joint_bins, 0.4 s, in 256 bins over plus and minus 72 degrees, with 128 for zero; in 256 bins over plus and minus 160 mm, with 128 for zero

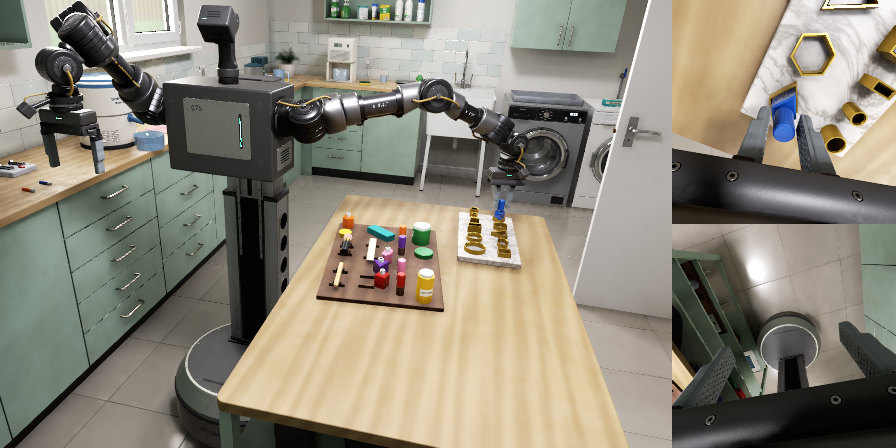R joints 132 -1 -127 67 -75 53 151, 585 -93 324, 0 0 -100, 0 -100 0, 110. L joints 56 120 -143 49 -13 57 -106, -202 848 81, 0 0 -100, 32 -95 0, 29. Torso joints 729. Base. Camera 1441 753 665, -88 -25 -40, -29 96 3

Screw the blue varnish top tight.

128 128 128 128 128 128 128 255 135 128 136 122 101 128 171 67 128 128 128 128
